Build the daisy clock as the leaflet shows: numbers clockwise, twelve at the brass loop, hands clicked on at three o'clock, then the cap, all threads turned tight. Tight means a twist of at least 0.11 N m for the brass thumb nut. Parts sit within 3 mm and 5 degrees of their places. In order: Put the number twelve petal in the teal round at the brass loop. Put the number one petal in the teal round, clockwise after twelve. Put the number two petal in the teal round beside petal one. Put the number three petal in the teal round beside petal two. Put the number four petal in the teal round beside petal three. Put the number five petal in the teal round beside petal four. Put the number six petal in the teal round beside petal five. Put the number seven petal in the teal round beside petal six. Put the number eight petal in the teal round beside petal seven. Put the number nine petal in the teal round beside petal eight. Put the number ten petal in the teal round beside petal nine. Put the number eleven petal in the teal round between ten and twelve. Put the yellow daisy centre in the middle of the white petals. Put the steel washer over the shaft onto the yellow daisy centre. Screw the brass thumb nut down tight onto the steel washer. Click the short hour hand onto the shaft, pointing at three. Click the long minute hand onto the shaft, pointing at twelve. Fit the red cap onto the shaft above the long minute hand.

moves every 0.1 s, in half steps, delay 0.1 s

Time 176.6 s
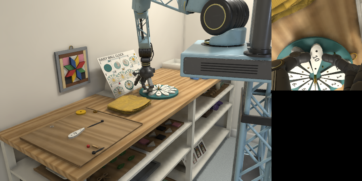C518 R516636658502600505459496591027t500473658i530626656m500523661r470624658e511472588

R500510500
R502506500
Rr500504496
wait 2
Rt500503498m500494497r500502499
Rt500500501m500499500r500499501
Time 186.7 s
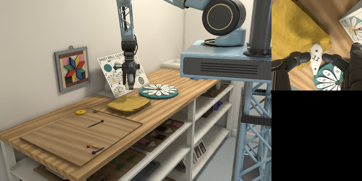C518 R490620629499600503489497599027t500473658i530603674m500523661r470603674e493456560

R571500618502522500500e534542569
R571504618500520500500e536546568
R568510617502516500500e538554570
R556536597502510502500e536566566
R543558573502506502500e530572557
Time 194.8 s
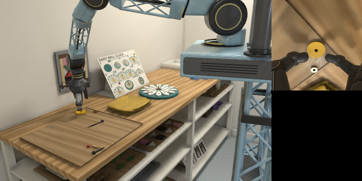C518 R417634582500600503485497599044t500465659i530624657m500533661r470624657e464482514

R498520500
R498520500
R500518500
R502512500
R500506500
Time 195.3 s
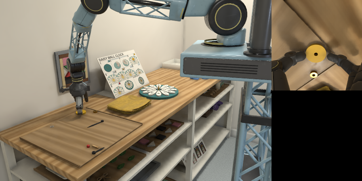C518 R417639582500600503485497599055t500460663i530624657m500538665r470624657e464486515

hold
hold
Rt500501499m500499499
Rt500506495m500496495
Rm500495495
Rm500496496
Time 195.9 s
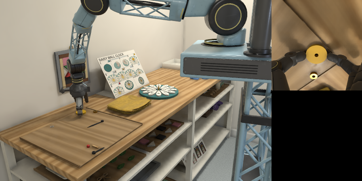C518 R417640582500600503485497599052t500461662i530624657m500536664r470624657e464486515

Rm500497499
Rt500500503i500499502m500495499r500498502
Ri500495504r500495504
R500498500t500503499i500493506m500493497r500494505
Ri500495504m500494498r500493505
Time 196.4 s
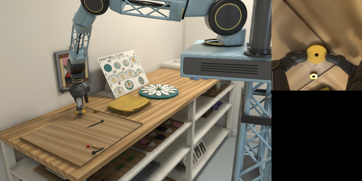C518 R416640582500600503485497599045t500464660i530624657m500532660r470623658e464486515

R500498500t500503496m500495498r500495504
R500494500t500504497i500503497r500496504
R500486500i500503498m500494498r500496503
R502478500t500505498i500502498m500493498r500494504
R507452505i500502499m500492497r500496502
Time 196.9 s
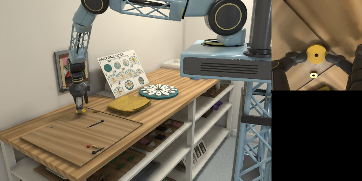C518 R416639582499600503485497599045t500464658i530614666m500532660r470616664e464485515

R516422509t500506498i500500499m500491497r500494504e512438489
R543410520t500506497i500500499m500490496r500494504e522418496
R576422534t500507497i500498501m500489496r500493504e529416515
R604448549i500492505r500492504e534424538
R617472556t500508497m500488496r500493504e535438552
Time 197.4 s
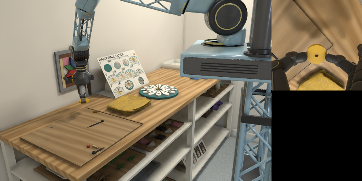C518 R425622585499600504485496599045t500464658i530613666m500532660r470606670e468469515

R622490557i500492505m500487495r500493504e533456565
R618498558i500492505r500494503e535466571
R615498565i500492504e538472576
R614500571r500497501e540478580
R613500577e543484583
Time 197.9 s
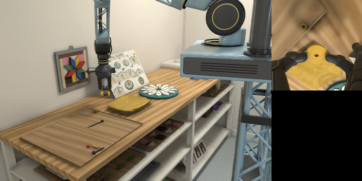C518 R455618600499600503485496599045t500464658i530601673m500532660r470597675e478456532

R610500580i500496502r500499501e545488585
R606500581e547492584
R604498583e549496582
R603500586e551500580
R601500588e552504577
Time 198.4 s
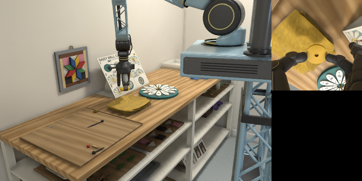C518 R483618621499600503485497599045t500464658i530595676m500532660r470595676e490453554

R601500588e554508575
R603498588e555510573
R601498588e557512570
R601500588e559516570
R601502588e560520567
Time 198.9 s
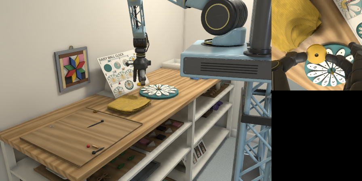C518 R509618643500600503485497599045t500464658i530595676m500532660r470595676e504455573

R601500588e560522564
R594504581e557526560
R586512573e554530555
R561524551e539532543
R530528527e522526526
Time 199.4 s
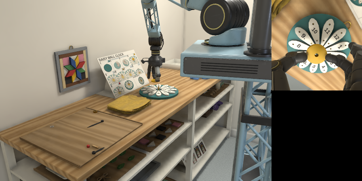C518 R534619664500600502485497599045t500464658i530595676m500532660r470595676e519461589

R507522507e507518513
Re498508502
hold
hold
Ri500503498m500488496r500503498
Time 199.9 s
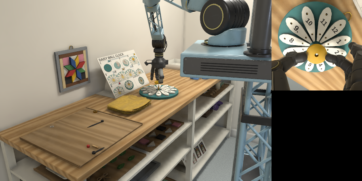C518 R538623668500600503485497599045t500464658i530595676m500532660r470595676e522466593

Ri500514492r500514492
Ri500514492r500514492
R500500500i500514492r500514492
Ri500514491r500514491
R498500498i500513490r500513490
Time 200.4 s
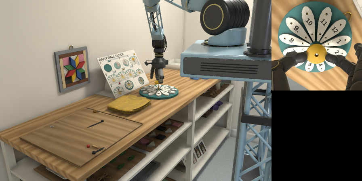C518 R538624668500600503485497599045t500464658i530608669m500532661r470608669e522466593

R500500500i500512490r500513490
Ri500509492r500510492
Ri500504497r500506495
hold
hold
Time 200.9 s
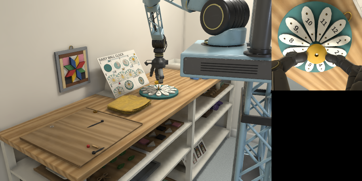C518 R538624668500600503485497599045t500464658i530624657m500532661r470625656e522466593

R500500498500500502500
R501504496501500504500
R502508498499500504500
R502510498
R500510500
R500510498
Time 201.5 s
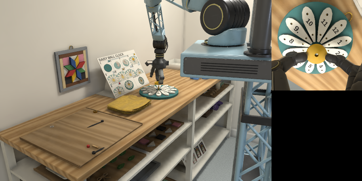C518 R538625668497600503485497599045t500464658i530623658m500532661r470626656e524466594

R500510500
R500512500
R500512500
R500510498
R500510500
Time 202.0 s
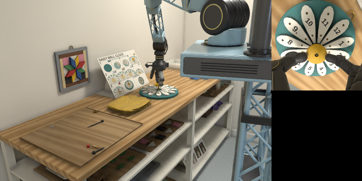C518 R538628668498600503485497599045t500464658i530623658m500532661r470626656e524468595

R500512500
R500512500
R500510500
R500510500
R500512500
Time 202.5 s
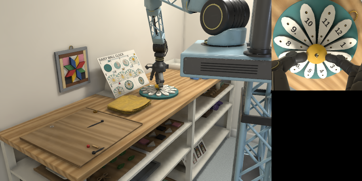C518 R538631668497600503485497599045t500464658i530623658m500532661r470626656e524471596

R500512500
R502510500
R502508500
R500508500
R500508500
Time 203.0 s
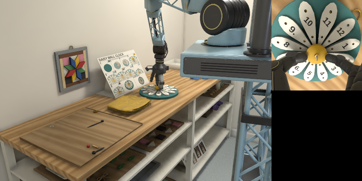C518 R538634668497600503485497599044t500464658i530623658m500532661r470626656e525472597

R500508500
hold
R500502498
hold
hold
